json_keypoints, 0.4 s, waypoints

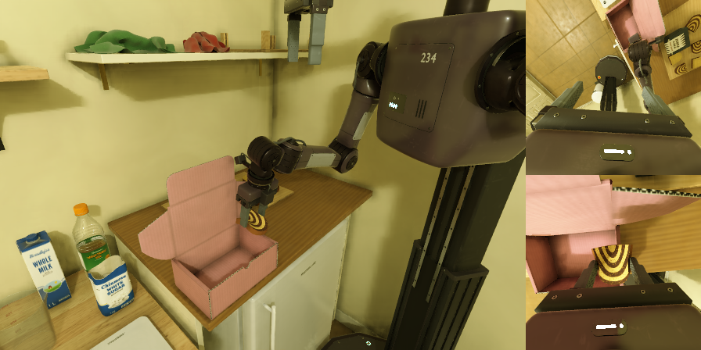R 452 -132 1038, 12 -17 -98, -82 -58 0, 60. L 377 -6 1460, 0 0 -100, 0 -100 0, 110. Base. Camera 563 527 1472, -19 -89 -41, -98 20 0
{"right": {"points": [438.2, -111.4, 1155.2, 485.1, -109.4, 1037.8, 419.8, -155.3, 1038.0]}, "left": {"points": [376.9, -6.0, 1580.0, 376.6, -70.8, 1459.9, 376.6, 59.2, 1460.1]}, "base": [0.0, 0.0, 0.000]}

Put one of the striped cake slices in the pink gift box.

{"right": {"points": [514.2, -64.6, 1156.5, 558.7, -50.4, 1039.0, 507.3, -110.9, 1039.0]}, "left": {"points": [376.6, -5.5, 1580.1, 376.4, -70.4, 1460.1, 376.3, 59.6, 1460.2]}, "base": [0.0, 0.2, 0.000]}
